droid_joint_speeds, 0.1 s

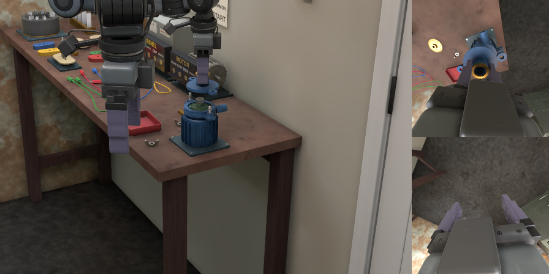R joints -34 98 15 101 -69 3 105, 363 -552 1175, 0 0 -100, 0 -100 0, 94. L joints 0 -1 -10 99 -5 -99 20, 428 168 1011, 0 0 -100, 8 -100 0, 37. Torso joints 768. Base. Camera 557 -1520 1622, -6 90 -42, 100 8 1

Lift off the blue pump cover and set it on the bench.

[-0.01, 0.01, 0.00, 0.00, 0.01, 0.01, 0.00, 0.00, 0.17, -0.01, 0.54, -0.21, -0.09, 0.04, -0.45, 1.00, 0.000, 0.000, 0.000, 0.00]
